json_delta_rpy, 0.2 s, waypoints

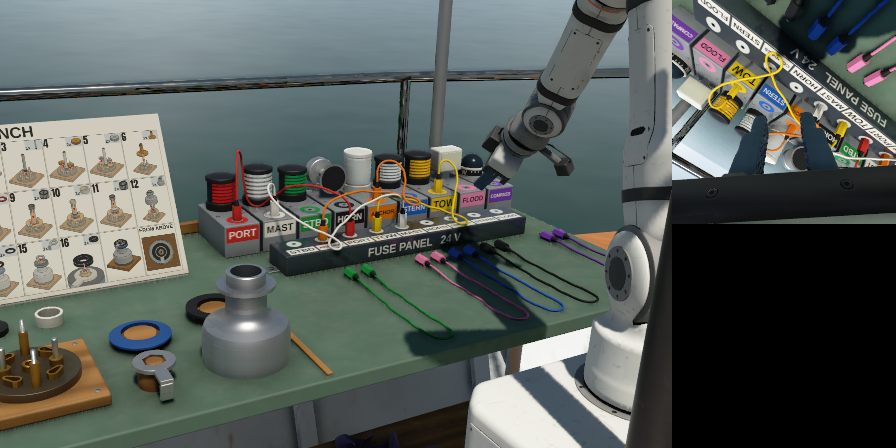R 585 -155 1027, 72 -8 -69, -42 75 -52, 28. Camera -517 771 1429, 82 -46 -34, -48 -88 3

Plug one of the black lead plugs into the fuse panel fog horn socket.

{"arm": {"position": {"x": -4.2, "y": -22.1, "z": -22.8}, "rotation": {"roll": 13.7, "pitch": -0.1, "yaw": -10.7}}}
